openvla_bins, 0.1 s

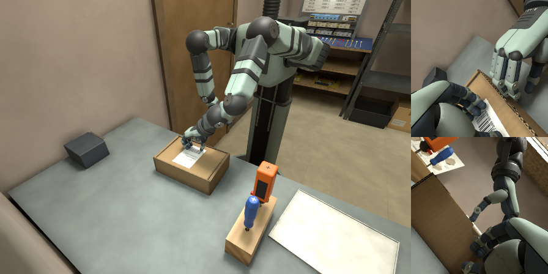R -16 28 856, -26 96 -3, -30 -11 -95, 16, tips 13 25 105, 17 54 105, 3 53 105, -10 53 102. L -37 36 786, 2 78 63, 86 31 -40, 35, tips 14 -16 105, 18 -63 105, 3 -64 106, -11 -64 102. Base. Camera 1391, -2 -79 -61

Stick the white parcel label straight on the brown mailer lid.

128 128 128 128 128 128 53 128 128 128 128 128 128 128 129 128 128 128 128 128 127 125 128 127 126 117 128 128 128 128 128 128 128 128 128 128 128 128 128 128 128
